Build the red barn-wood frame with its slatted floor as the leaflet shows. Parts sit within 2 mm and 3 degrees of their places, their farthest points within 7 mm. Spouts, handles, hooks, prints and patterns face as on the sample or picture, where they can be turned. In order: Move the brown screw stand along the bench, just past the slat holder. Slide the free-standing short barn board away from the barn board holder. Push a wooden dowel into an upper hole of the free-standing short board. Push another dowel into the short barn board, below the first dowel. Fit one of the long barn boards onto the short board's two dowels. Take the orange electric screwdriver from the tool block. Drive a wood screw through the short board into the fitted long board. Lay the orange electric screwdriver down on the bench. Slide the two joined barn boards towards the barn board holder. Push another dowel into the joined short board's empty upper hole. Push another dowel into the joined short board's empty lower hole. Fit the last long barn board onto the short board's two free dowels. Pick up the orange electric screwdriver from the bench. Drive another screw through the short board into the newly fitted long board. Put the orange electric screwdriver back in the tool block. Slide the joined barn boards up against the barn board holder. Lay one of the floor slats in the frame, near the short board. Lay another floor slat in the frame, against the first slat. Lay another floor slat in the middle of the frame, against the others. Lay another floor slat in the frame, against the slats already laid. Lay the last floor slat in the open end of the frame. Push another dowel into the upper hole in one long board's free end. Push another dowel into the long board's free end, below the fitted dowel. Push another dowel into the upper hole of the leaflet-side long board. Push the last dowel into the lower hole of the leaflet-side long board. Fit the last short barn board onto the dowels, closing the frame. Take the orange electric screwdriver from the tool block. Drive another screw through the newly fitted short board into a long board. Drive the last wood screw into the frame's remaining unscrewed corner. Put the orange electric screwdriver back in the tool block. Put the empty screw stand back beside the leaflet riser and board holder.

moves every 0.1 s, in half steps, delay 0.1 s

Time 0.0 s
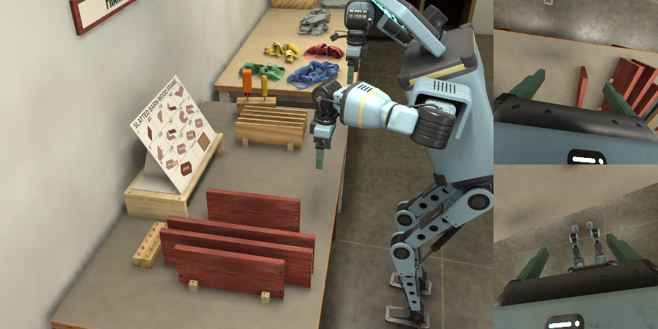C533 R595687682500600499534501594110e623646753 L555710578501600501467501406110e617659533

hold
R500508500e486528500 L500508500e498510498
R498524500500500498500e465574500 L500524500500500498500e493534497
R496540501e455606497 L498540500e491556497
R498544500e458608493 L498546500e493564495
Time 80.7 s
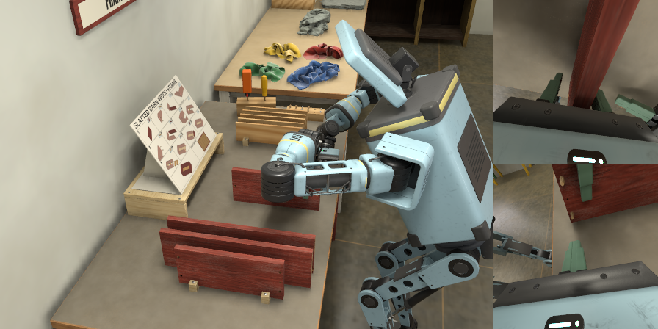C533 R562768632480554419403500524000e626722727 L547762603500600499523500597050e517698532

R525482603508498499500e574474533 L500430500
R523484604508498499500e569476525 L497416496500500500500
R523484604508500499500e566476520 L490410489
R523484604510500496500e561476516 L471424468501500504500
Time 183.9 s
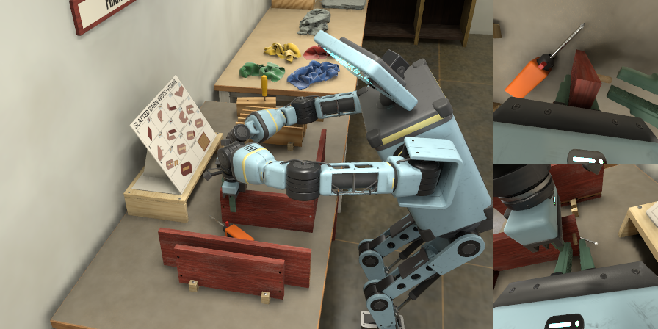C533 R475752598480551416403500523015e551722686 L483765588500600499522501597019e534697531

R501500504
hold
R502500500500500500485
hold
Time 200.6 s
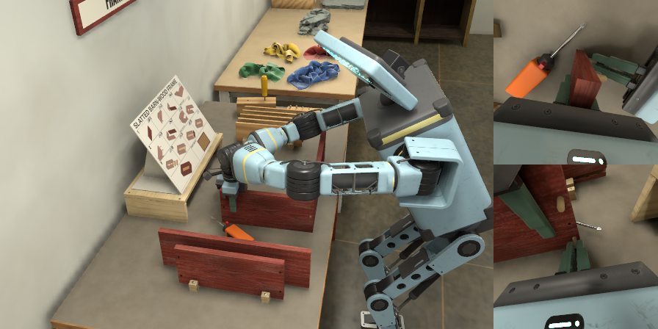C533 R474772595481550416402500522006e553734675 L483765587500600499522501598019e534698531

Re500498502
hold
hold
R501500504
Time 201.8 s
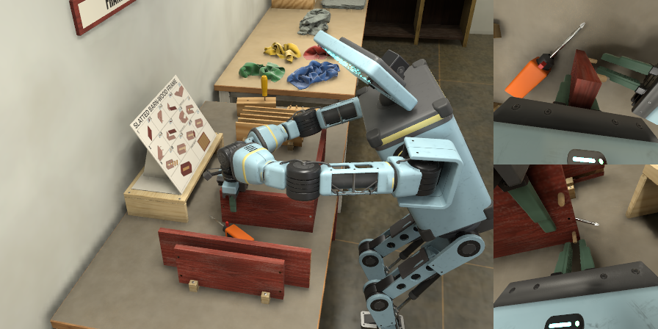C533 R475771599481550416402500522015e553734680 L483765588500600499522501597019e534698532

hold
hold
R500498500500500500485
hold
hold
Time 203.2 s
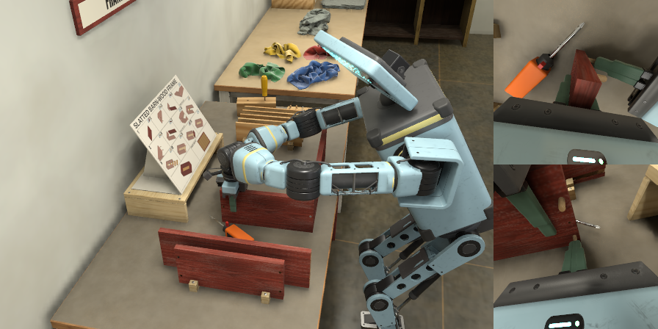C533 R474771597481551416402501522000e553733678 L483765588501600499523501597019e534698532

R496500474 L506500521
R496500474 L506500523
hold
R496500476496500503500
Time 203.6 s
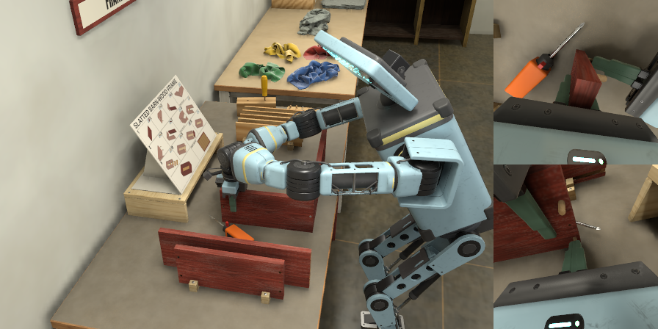C533 R474770596482552416402501522000e552733676 L483765588501600499523501597019e534698532

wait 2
L506500521
R496500478 L505500517
R497500482 L504500512
R500500488 L503500508
R502500502 L503500504
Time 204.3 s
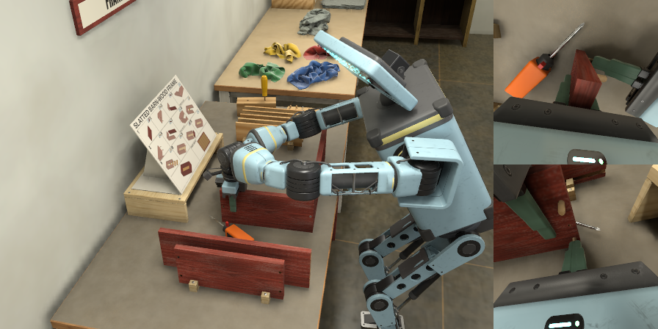C533 R474770596482551416402500521000e552733676 L483765588500600499523501597019e534698532

R507498517e506500525 L500500502502502502531
R509488531
R507470533 L500498500
R504442522 L500490498
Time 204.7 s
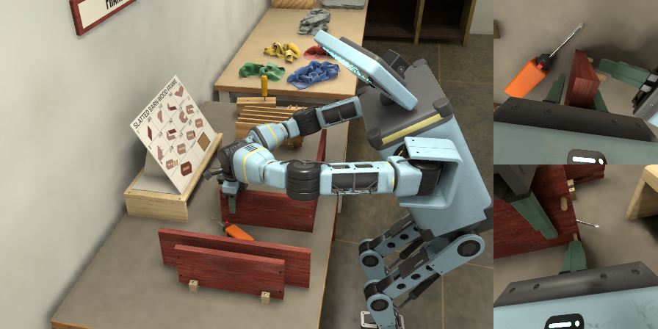C533 R475768600481550416402500522000e553733681 L483765588500600500523500597046e534697532

R501414508 L500474498
R500400502e488448524 L500448498
R500394502e487442522 L500424500
R500392500e488440514 L500408500
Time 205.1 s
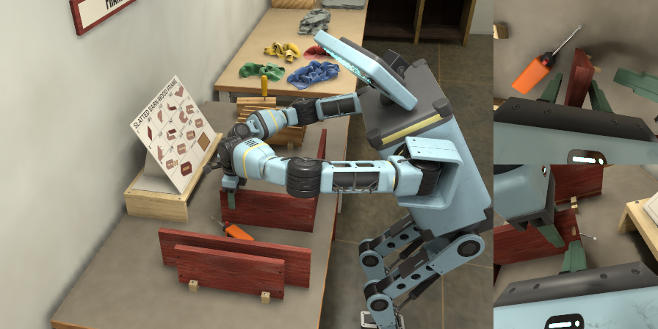C533 R475749602481550416402500522000e552725688 L483757588500600500523500597050e535694530

R500394500 L500398500
R500404500 L500398500500500498500
R500418500 L502406500
R500440498 L500428500
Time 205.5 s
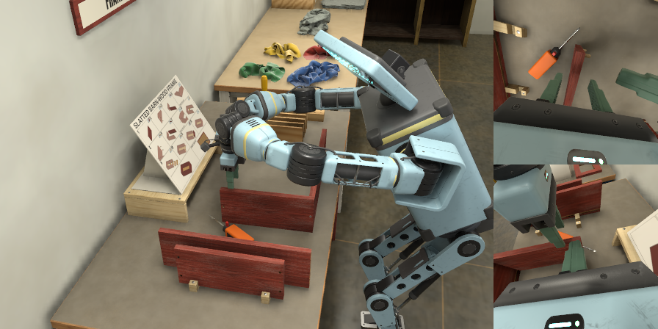C533 R475727602481550416402500522000e550713690 L483735588500600500523500597050e536684531

R500466500 L500456500
R498486500 L500480502
hold
R500500500
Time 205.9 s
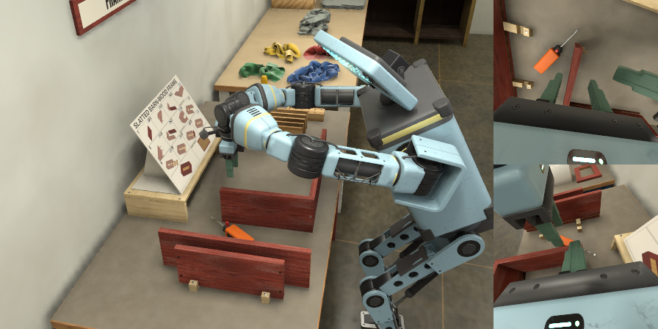C533 R475720602481550416402500522000e549709690 L483726588500600500523500597050e537679533

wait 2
B499496497
B496489491
B493481485
B491475480
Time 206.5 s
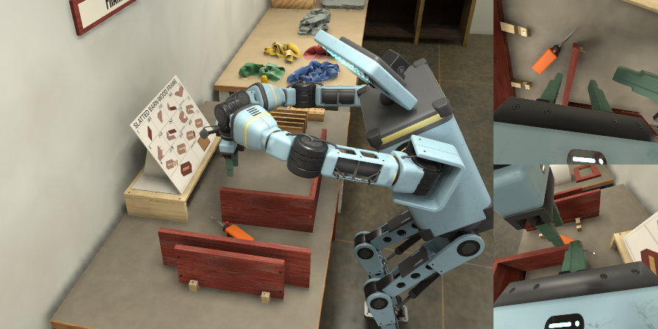C533 R476721605480550416403500523000e551709693 L483727591501600500524500597050e537679536

B489471477
B489469475
B489469475
B489471476
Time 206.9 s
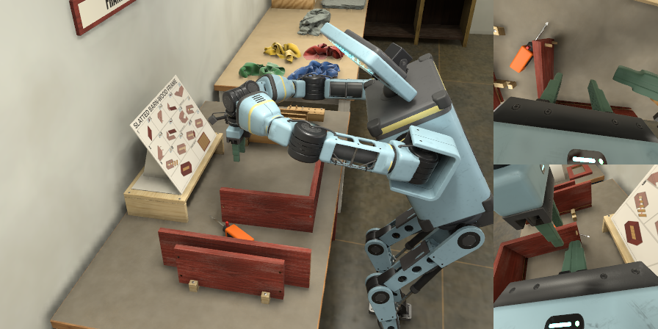C533 R483720629474550417404500529000e563709710 L489727614500600500531500595050e538679555

B490475479
L499500496 B493480483
B496487489
hold
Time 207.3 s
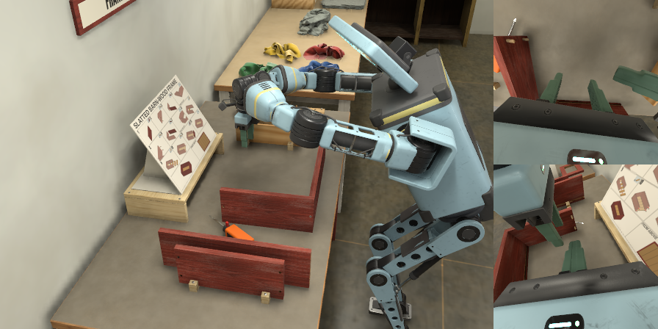C533 R491720650469550419407500536000e576709726 L496726635500600499537501593050e541679573

hold
hold
hold
hold
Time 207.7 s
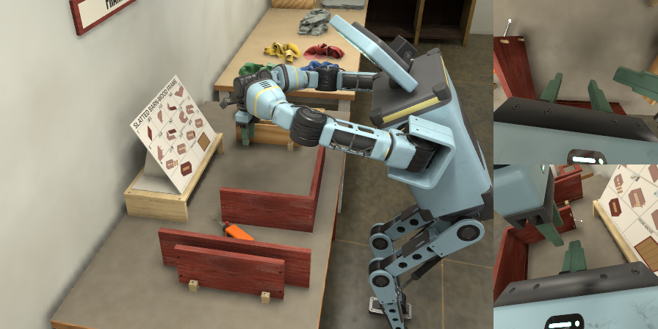C533 R491720652469550419407500536000e577709728 L496727637500600500538500593050e541679575

hold
hold
hold
R502502510502500500500 L498500490
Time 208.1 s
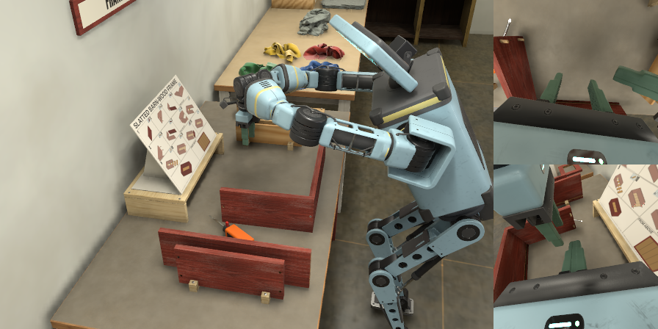C533 R491720652469550419407500536000e577709728 L496727637500600500538500593050e541679575

R504506524504498499500 L498502476500500502500
R507512545508498499500 L494504452501498504500
R511518565510498496500 L491506431501496506500
R513522583512496496500 L490506412503496508500
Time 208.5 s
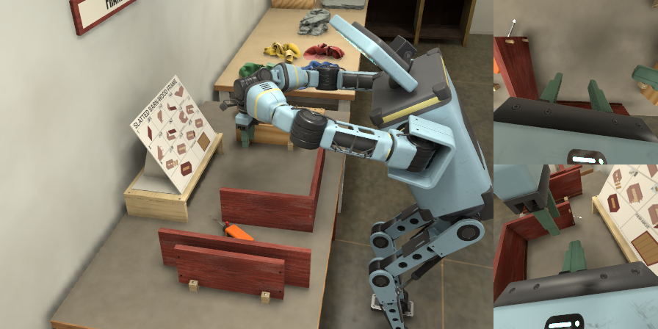C533 R492722658470553421406499535000e579709730 L496727632499600500537501593050e541679569

R516526597515494495500e520490535 L488508399504496510500
R518526600517494495500e520484535 L487508395502496510500
R519526602517494495500 L487508395501496508500
R517526603515496495500 L489508394501496508500
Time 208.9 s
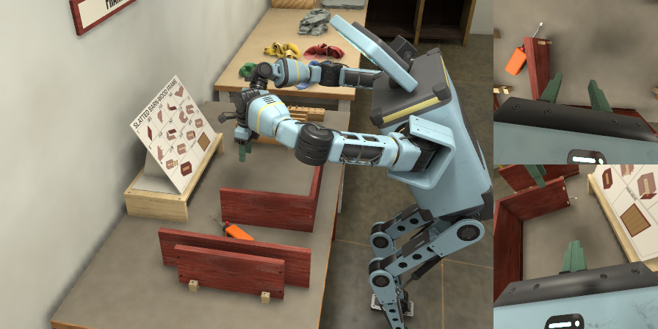C533 R496727678474562426405499532000e583707738 L493729611492600502534501594050e544680547

R517526603515496493500 L487508395501496508500
R517526605517494493500 L487508395502496510500
R517524603517494495500e508484513 L489508394504496510500e541510427
R516526601515494495500e508484511 L489508394503496508500e541510430
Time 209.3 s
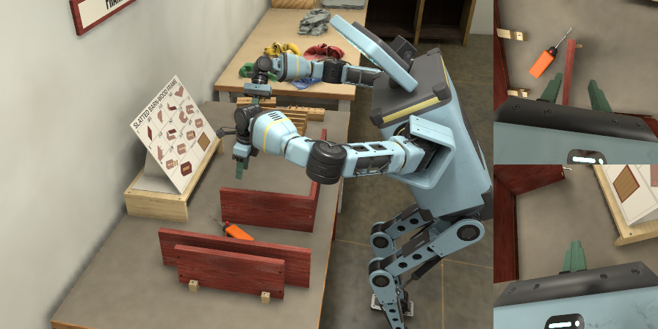C533 R500733701480571433404499528000e587706743 L490731587485599503531502595050e550683529

R516526601515494495500 L489508394501496508500e544512436
R514522589513494494500 L487510397502496510500
R512518573512496496500 L487508395504496510500
R510514549510498496500 L487510393503496508500
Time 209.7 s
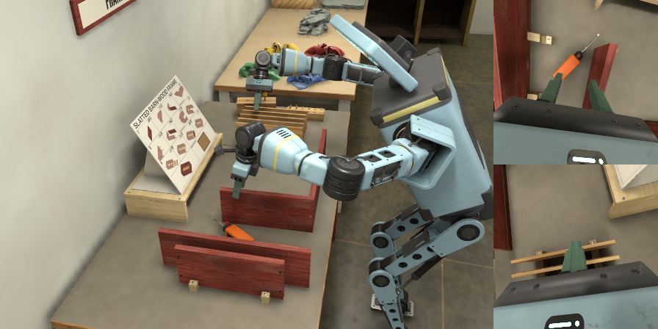C533 R503738723485579440403500524000e587703744 L487732564478597505529501596050e560686514

R505508532 L487508393501496508500
R502504514504498499500 L487508397502496510500
L489508396504496510500
L491506406503496508500
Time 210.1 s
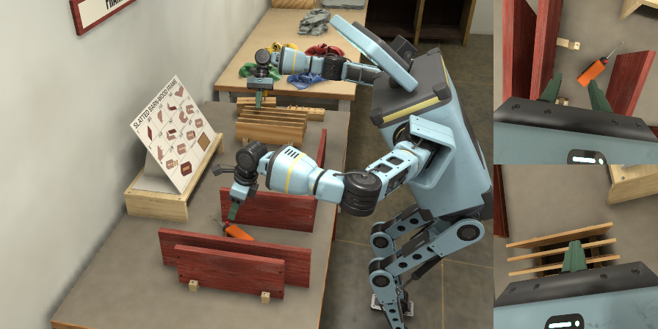C533 R505740730487582444403500522000e587702743 L484734541472596507526501597050e569691504

L491506420501496506500
L493504446501498504500
L497502468501500504500
L497502484
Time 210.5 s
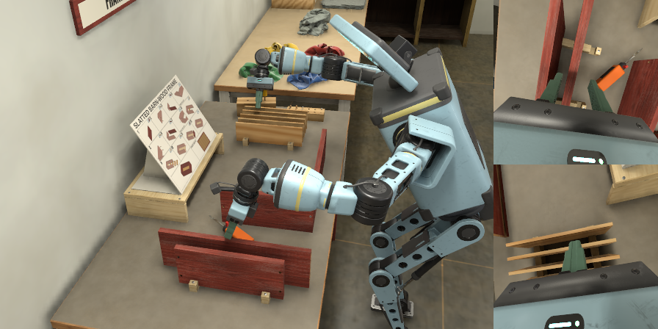C533 R505740730487582444402500522000e587702743 L481736524468594508524500597050e574693500

hold
hold
L500500502
hold
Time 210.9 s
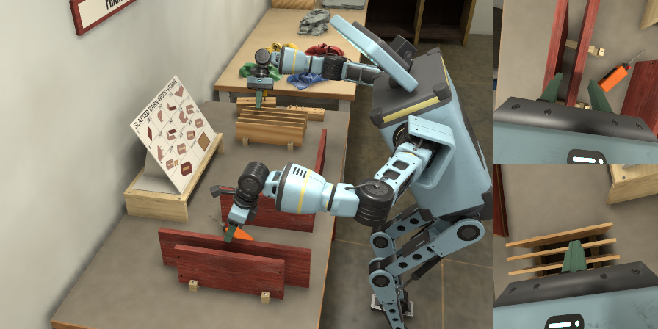C533 R505740730487582444402500522000e587702743 L481736522466594508524500597050e575694500

hold
L500506502
L501516504
L503530504
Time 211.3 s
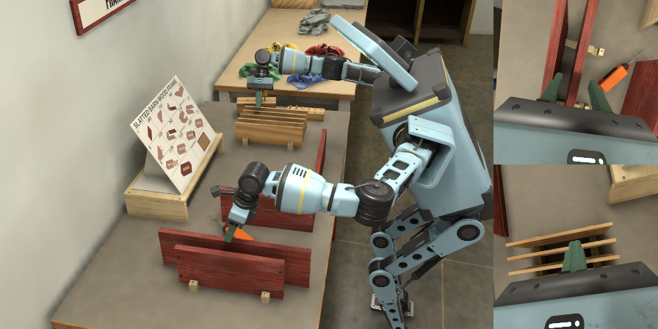C533 R505740730487582444402500522000e587702743 L481737523466594508524500597050e575694500

L503542506500502498500
L501554504e500506498
L501564504e502506498
L500558502
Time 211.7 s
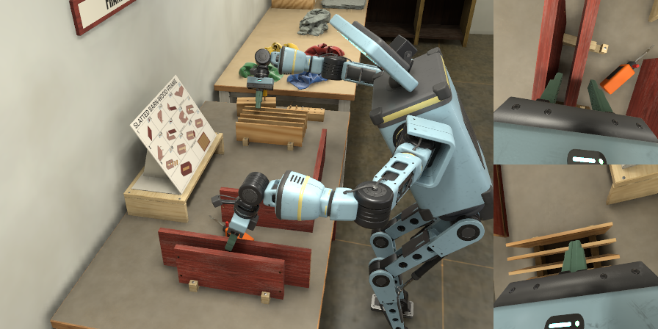C533 R505740730487582444402500522000e587702743 L482747523467594508525500597050e575696499

L500548500
L500532498
L500518500
hold
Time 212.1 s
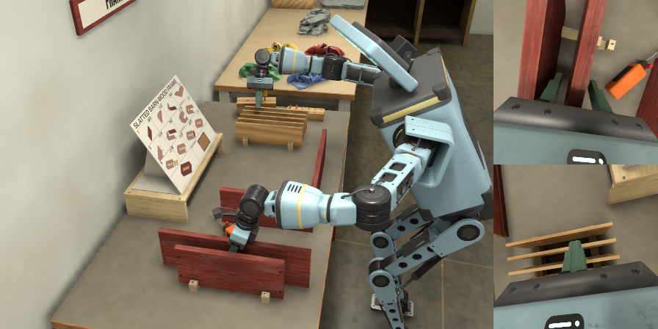C533 R505740730487582444402500522000e587702743 L482756524467594509525500597050e575698499

L500502500
L500500500500500500460
L500500500500500500460
L500500500500500500460
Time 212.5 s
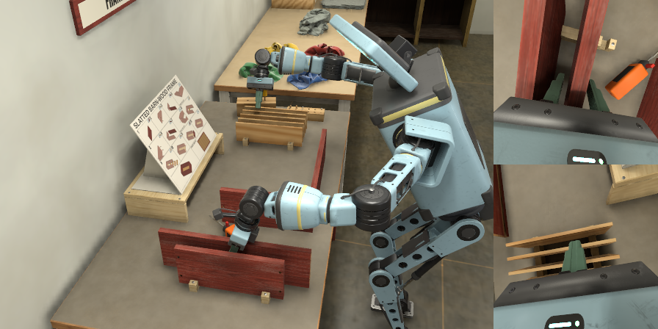C533 R505740730487582444402500522000e587702743 L482757524467594509525500597036e575698499

L500500500500500500471
hold
hold
L500500500500500500500
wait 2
L500492502
L500480502
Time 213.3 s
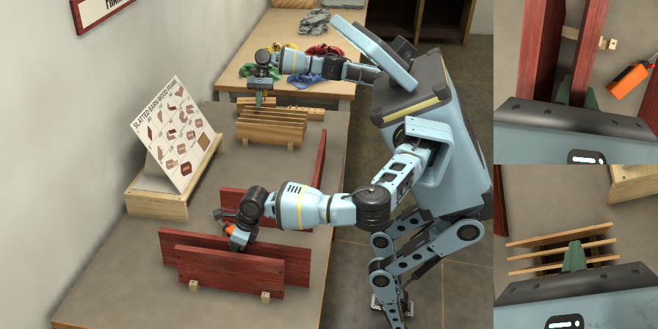C533 R505740730487582444402500522000e587702743 L482757523467594508525500597019e575698499

L500456502
L499430504
L501414518500504502500
L502410536500512502500
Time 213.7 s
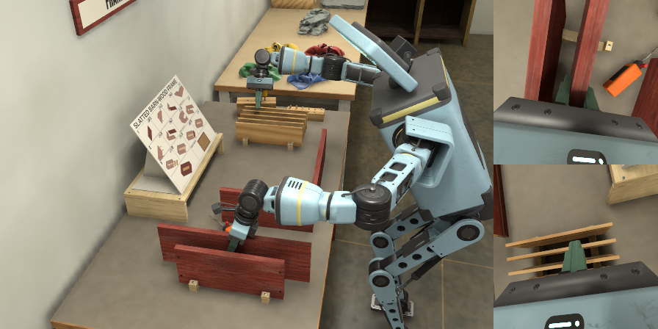C533 R505740730487582444402500522000e587702743 L482750524468595508524500597019e575696500

L504420560498518500500
L503428579498522498500e475472522
L502430589497524496500e470466529
L502430589497526496500e467468534
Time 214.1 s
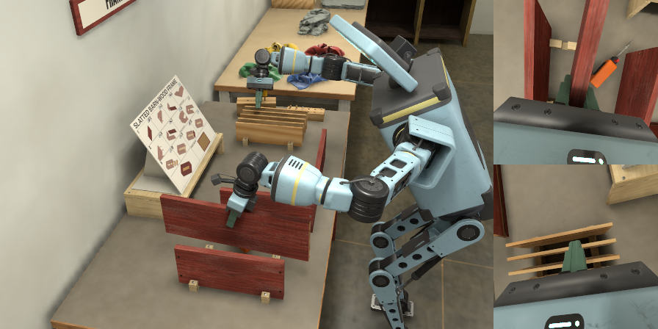C533 R505740730487582444402500522000e587702743 L482733535470595511536501593019e571691503

L504436588498526498500e465472536
L503442593498526498500e466472540
L503450595500524498500e465470544
L503458595500524498500e465476546
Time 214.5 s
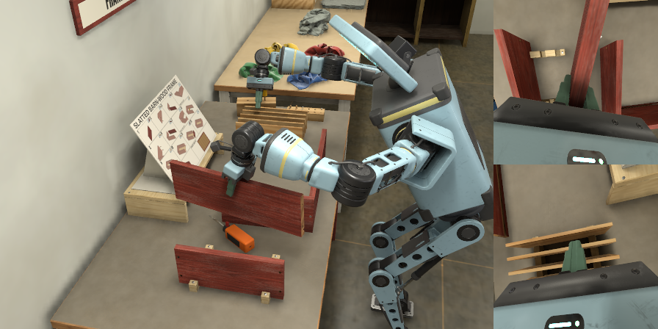C533 R505740730487582444402500522000e587702743 L483720555476596514554502584019e563685511

L504466597498524500500e467478548
L503472603500526500500e466476554
L503480605500526498500
L505484607500526498500
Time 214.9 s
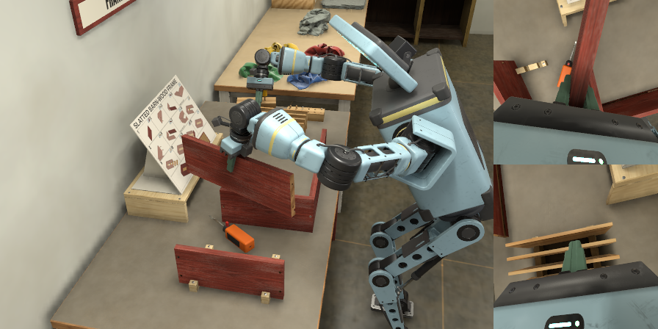C533 R505740730487582444402500522000e587702743 L484714577480597517570502572019e555680522

L505492607500526500500
L503494607500524500500
L504494609500524498500
L505494609502526500500
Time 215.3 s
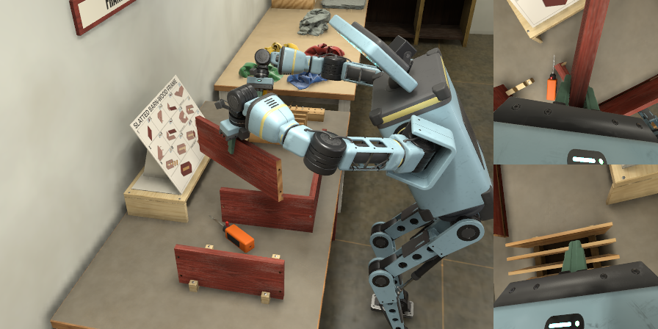C533 R505740730487582444402500522000e587702743 L485712600485597520582501557019e548678537

L505494607502526500500
L503494607502524500500e482494590
L503494607502524500500e491490593
L505496605502524502500
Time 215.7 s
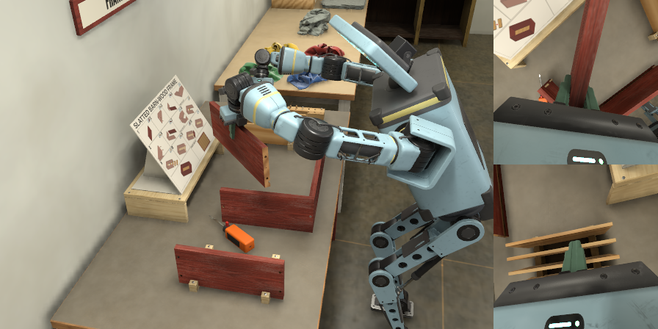C533 R505740730487582444402500522000e587702743 L486712624491597523592499539019e543677556

L506504596502524502500
L504516585502524502500
L501532569502524500500
L503544556504524499500
